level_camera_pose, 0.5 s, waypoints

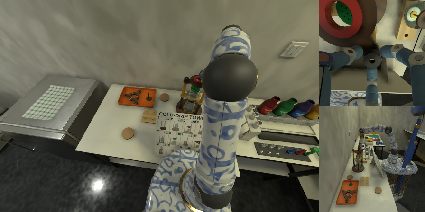R 266 454 483, -1 100 0, 83 0 -56, 30, tips 0 -24 146, 21 11 146, -19 11 146. Base. Head 8 53. Camera 774, 0 80 60, 100 0 0
R567613371499600500583500444030t500500500i500500500m500500500 B500500500 E500500

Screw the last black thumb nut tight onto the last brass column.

R566613371500600500587500549035t500499501i501501501m497502501
